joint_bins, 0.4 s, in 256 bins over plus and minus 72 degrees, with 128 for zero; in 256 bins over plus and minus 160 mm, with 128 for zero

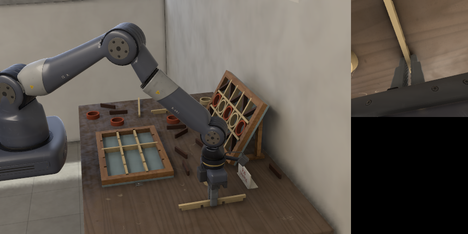R joints 25 73 57 0 50 -25, 585 -241 17, -1 0 -100, 1 -100 0, 8. Torso joints 587. Base. Camera 258 -1248 755, 20 89 -41, 97 -22 -2

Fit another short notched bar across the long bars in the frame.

128 125 130 128 129 128 0 128 128 128 128
